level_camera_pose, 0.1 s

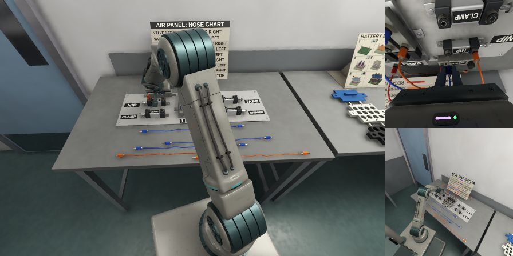R -160 553 711, -2 77 64, -100 2 -5, 13. Base. Camera 656, 0 77 64, 100 0 0
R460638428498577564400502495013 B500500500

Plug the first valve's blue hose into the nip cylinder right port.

R460638428498577564400502495000
